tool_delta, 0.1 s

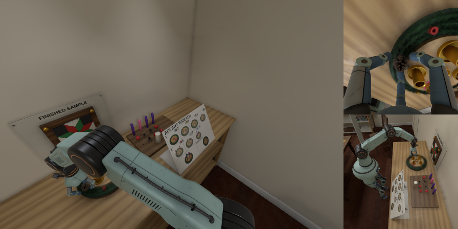R -460 719 322, -1 100 0, 48 0 88, 47, tips 0 -31 147, 26 15 146, -28 16 147. Base. Camera 782, 0 60 80, 100 0 0

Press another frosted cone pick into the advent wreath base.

R500500497500500500502t500499500i502501500m500500500 B500500500
